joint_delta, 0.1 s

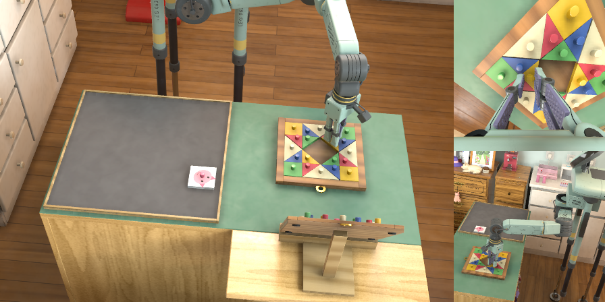R joints -93 106 94 85 73 87 -40, 595 439 786, 0 0 -100, 76 -65 0, 19. Torso joints 524. Base. Camera 1782 208 2022, -66 -4 -75, -9 100 3

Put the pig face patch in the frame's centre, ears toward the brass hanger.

R506518485502484515489505 B500500500
